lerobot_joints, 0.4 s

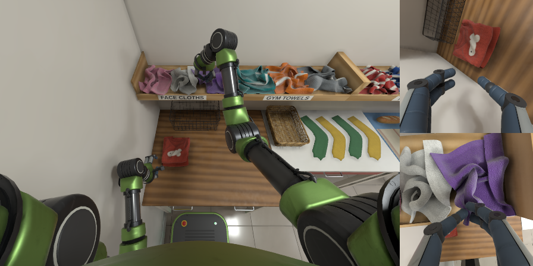R joints -13 49 80 33 -99 110, 742 -23 1278, 35 -4 -94, -1 -100 4, 0, tips 0 -5 145, 12 7 149, -12 11 144. L joints 11 -24 128 11 -102 1, 404 239 997, 68 -3 -73, -71 -24 -66, 40, tips 0 29 146, 12 -28 147, -12 -28 147. Torso joints 777. Base. Head 0 57. Camera 104 1 1769, 54 0 -84, 0 -100 0
{"right_j1.pos": -13.2, "right_j2.pos": 49.2, "right_j3.pos": 80.4, "right_j4.pos": 32.5, "right_j5.pos": -99.3, "right_j6.pos": 110.4, "right_grip.pos": 0, "right_thumb_x.pos": 0.0, "right_thumb_y.pos": -5.2, "right_thumb_z.pos": 145.3, "right_index_x.pos": 11.5, "right_index_y.pos": 7.1, "right_index_z.pos": 148.8, "right_middle_x.pos": -11.5, "right_middle_y.pos": 11.4, "right_middle_z.pos": 144.4, "left_j1.pos": 10.8, "left_j2.pos": -24.1, "left_j3.pos": 128.0, "left_j4.pos": 11.2, "left_j5.pos": -101.8, "left_j6.pos": 1.1, "left_grip.pos": 32, "left_thumb_x.pos": 0.0, "left_thumb_y.pos": 29.4, "left_thumb_z.pos": 145.7, "left_index_x.pos": 11.5, "left_index_y.pos": -27.9, "left_index_z.pos": 146.6, "left_middle_x.pos": -11.5, "left_middle_y.pos": -28.0, "left_middle_z.pos": 146.8, "t1.pos": 777.1, "forward.pos": 0.0, "left.pos": 0.0, "turn_left.pos": 0.0, "pan.pos": 0.0, "tilt.pos": 57.2}

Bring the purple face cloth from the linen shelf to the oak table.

{"right_j1.pos": -12.2, "right_j2.pos": 46.6, "right_j3.pos": 88.2, "right_j4.pos": 34.3, "right_j5.pos": -99.3, "right_j6.pos": 109.8, "right_grip.pos": 0, "right_thumb_x.pos": 0.0, "right_thumb_y.pos": 9.0, "right_thumb_z.pos": 137.7, "right_index_x.pos": 11.5, "right_index_y.pos": -10.4, "right_index_z.pos": 140.7, "right_middle_x.pos": -11.5, "right_middle_y.pos": 6.0, "right_middle_z.pos": 142.7, "left_j1.pos": 10.8, "left_j2.pos": -24.0, "left_j3.pos": 127.9, "left_j4.pos": 11.2, "left_j5.pos": -101.8, "left_j6.pos": 1.1, "left_grip.pos": 32, "left_thumb_x.pos": 0.0, "left_thumb_y.pos": 29.2, "left_thumb_z.pos": 145.6, "left_index_x.pos": 11.5, "left_index_y.pos": -28.7, "left_index_z.pos": 146.5, "left_middle_x.pos": -11.5, "left_middle_y.pos": -27.8, "left_middle_z.pos": 146.9, "t1.pos": 777.1, "forward.pos": 0.0, "left.pos": 0.1, "turn_left.pos": 0.0, "pan.pos": 0.0, "tilt.pos": 57.2}
